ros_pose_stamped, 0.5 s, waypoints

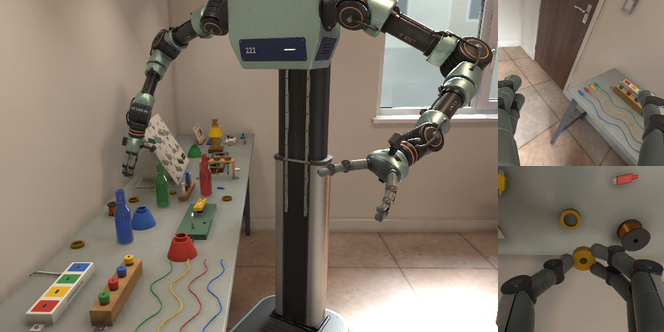R 237 -570 132, 12 -25 -96, 84 54 -4, 17, tips 0 -16 145, 12 19 147, -12 17 146. L 467 382 301, 88 -37 -29, -28 -91 32, 126, tips 0 75 145, 12 -74 147, -12 -74 147. Base. Camera 1205 618 577, -80 -53 -28, -54 84 -2
right_pose: {position: {x: 0.2368, y: -0.5697, z: 0.1316}, orientation: {x: 0.470, y: 0.871, z: -0.082, w: 0.112}}
right_gripper: {position: 0.0172}
right_thumb: {thumb_x: 0.0000, thumb_y: -0.0164, thumb_z: 0.1453}
right_index: {index_x: 0.0115, index_y: 0.0185, index_z: 0.1465}
right_middle: {middle_x: -0.0115, middle_y: 0.0173, middle_z: 0.1462}
left_pose: {position: {x: 0.4675, y: 0.3817, z: 0.3007}, orientation: {x: 0.804, y: -0.026, z: 0.555, w: 0.214}}
left_gripper: {position: 0.1261}
left_thumb: {thumb_x: 0.0000, thumb_y: 0.0751, thumb_z: 0.1454}
left_index: {index_x: 0.0115, index_y: -0.0741, index_z: 0.1465}
left_middle: {middle_x: -0.0115, middle_y: -0.0741, middle_z: 0.1465}
base: {forward: 0.0000, left: 0.0000, turn_left: 0.000}

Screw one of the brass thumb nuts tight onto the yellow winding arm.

right_pose: {position: {x: 0.2621, y: -0.4680, z: 0.1401}, orientation: {x: 0.140, y: 0.982, z: -0.083, w: 0.095}}
right_gripper: {position: 0.0024}
right_thumb: {thumb_x: 0.0000, thumb_y: -0.0030, thumb_z: 0.1399}
right_index: {index_x: 0.0115, index_y: 0.0075, index_z: 0.1431}
right_middle: {middle_x: -0.0115, middle_y: 0.0078, middle_z: 0.1426}
left_pose: {position: {x: 0.4668, y: 0.3816, z: 0.3010}, orientation: {x: 0.804, y: -0.026, z: 0.555, w: 0.214}}
base: {forward: 0.0007, left: 0.0005, turn_left: 0.000}
